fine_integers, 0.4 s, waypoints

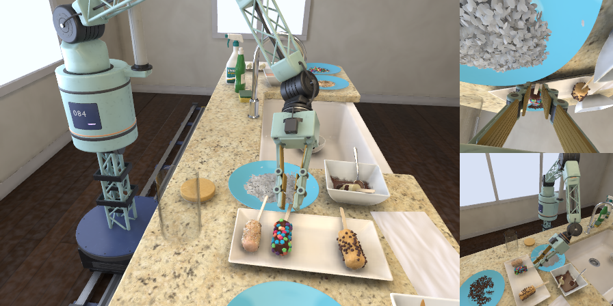R 624 819 51, 77 -6 -63, 24 95 21, 26. Camera 1322 746 577, -86 -10 -49, -12 99 0
62392,81864,5089,3877,22218,1054,2615

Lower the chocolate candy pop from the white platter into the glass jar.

62384,81868,5089,3778,22237,1101,19
